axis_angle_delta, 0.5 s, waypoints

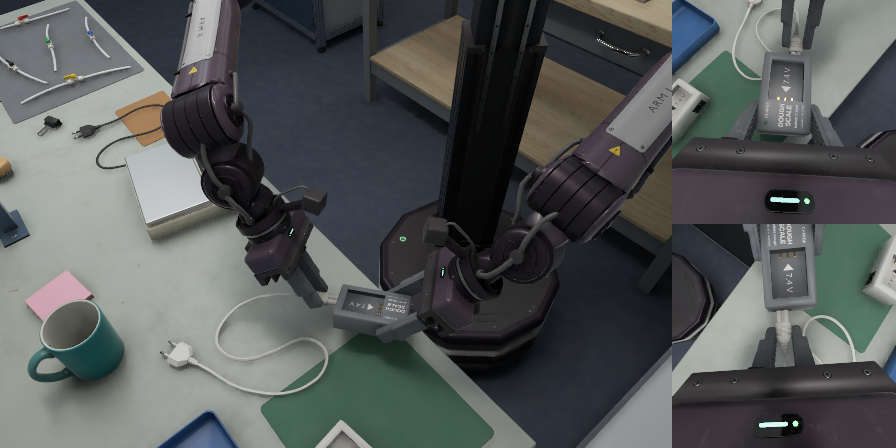R 530 -347 64, 25 44 -86, 97 -16 20, 19. L 560 -240 62, 1 -73 -69, -97 16 -19, 60. Camera 929 -256 679, -65 -9 -76, -7 100 -6

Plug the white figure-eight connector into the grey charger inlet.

right position: 0.0 0.1 0.2; rotation: -0.17 0.73 -0.66 0.8; gripper: 0.0
left position: 0.0 -0.1 0.1; rotation: -0.24 -0.97 -0.02 1.0; gripper: 5.0
